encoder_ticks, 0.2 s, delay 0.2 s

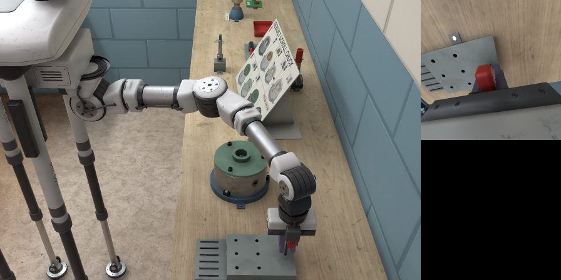R joints 5 99 101 60 77 85 27, 786 -370 60, 1 0 -100, 100 0 1, 17. Torso joints 622. Base. Camera 610 -1055 957, -2 78 -63, 100 2 0
2101,3180,3198,2733,2922,3014,2350,17,622,0,0,2048

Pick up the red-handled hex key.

2093,3227,3176,2733,2892,3058,2273,0,622,0,0,2048
